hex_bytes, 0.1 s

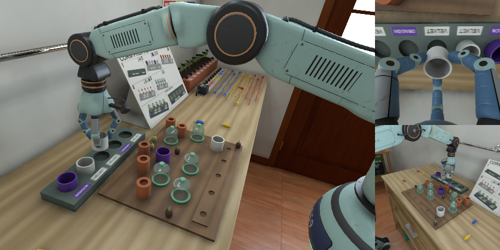R -215 387 560, 1 100 0, -75 0 -66, 41, tips 0 -28 146, 25 14 146, -25 14 146. Base. Camera 481, 5 49 87, 99 -11 0

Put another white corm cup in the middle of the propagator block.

7F67FA849800800800D1E800800800800800800800800800800800800
